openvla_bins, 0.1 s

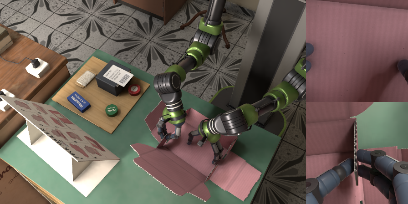R 52 132 1255, -23 72 65, -77 -55 33, 0, tips 0 -9 145, 12 7 145, -12 6 147. L 195 192 1269, -12 72 69, -78 -49 38, 109, tips 0 62 145, 12 -62 147, -12 -66 145. Base. Camera 1989, -4 -55 -83

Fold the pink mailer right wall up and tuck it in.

132 126 134 126 125 130 0 128 128 128 128 128 128 128 128 128 128 128 128 128 128 128 217 128 128 128 128 128 128 128 128 128 128 128 128
